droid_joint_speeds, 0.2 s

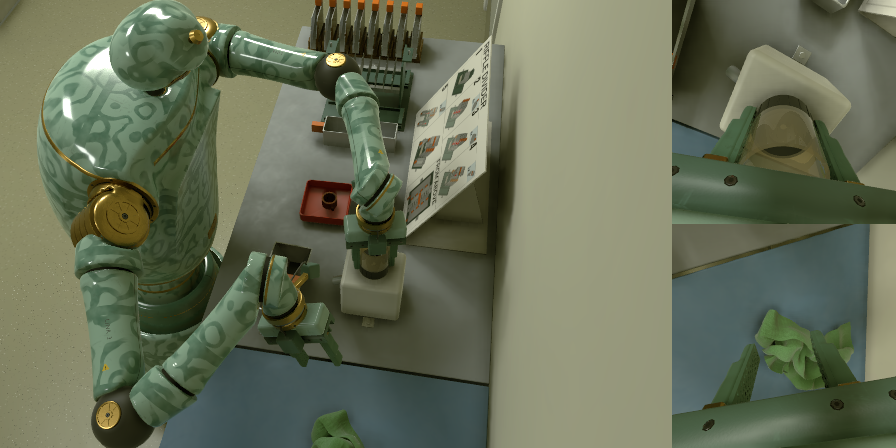R joints 61 68 -35 132 111 -127 -172, 470 -333 177, 39 -10 -92, 92 -2 39, 54. L joints 106 -6 -94 66 127 -105 31, 528 -87 133, 1 -1 -100, 96 27 1, 57. Torso joints 222. Base. Camera 616 -855 1238, -13 60 -79, 98 18 -2

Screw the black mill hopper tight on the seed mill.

[0.01, 0.00, 0.00, 0.00, 0.01, -0.01, 0.01, 0.51, -0.25, -0.01, 0.37, -0.05, -0.17, -0.39, -2.08, 0.54, -0.001, 0.000, 0.000, 0.00]
